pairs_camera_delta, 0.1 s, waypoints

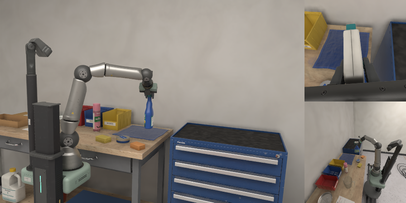R -17 -33 1748, 9 56 82, 99 5 -14, 32. Base. Camera 1446, 3 -99 -15

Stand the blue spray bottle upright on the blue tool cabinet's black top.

position x=+0 y=-2 z=-1 rotation rx=+0.0 ry=+0.3 rz=-0.4 grip=-32 | base forward=+0 left=-95 turn_left=-0.1
